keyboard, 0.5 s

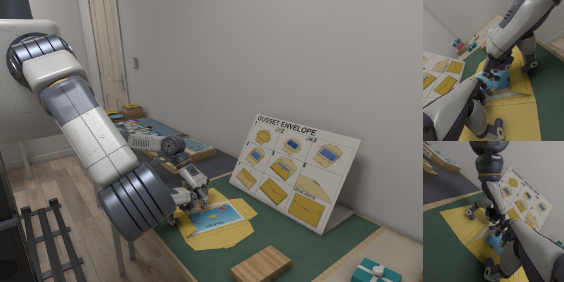R -96 527 776, 27 94 21, 74 -34 58, 33, tips 14 15 112, 15 83 114, 6 44 75, -9 40 66, -21 39 60. L -69 541 856, 4 100 -3, -74 4 67, 37, tips 15 -11 113, 15 -83 114, 6 -44 74, -10 -40 66, -21 -39 60. Base. Camera 547, -1 34 94, 100 2 0

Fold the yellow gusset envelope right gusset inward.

R> d3 f1 w2 z7 thumb 2 -5 1 L> z2
